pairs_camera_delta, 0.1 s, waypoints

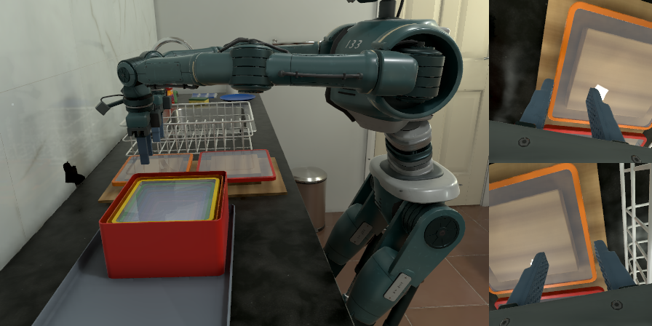R -251 -80 1175, 4 96 26, -4 -26 97, 56. L -244 -20 1004, 2 90 44, -5 -43 90, 40. Base. Camera 415, -3 -94 -33

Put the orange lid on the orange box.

R: position x=+1 y=+40 z=+14 rotation rx=+0.2 ry=+0.5 rz=+0.4 | L: position x=+1 y=+40 z=+14 rotation rx=-0.6 ry=+0.7 rz=+0.0 | base forward=+0 left=+0 turn_left=+0.0
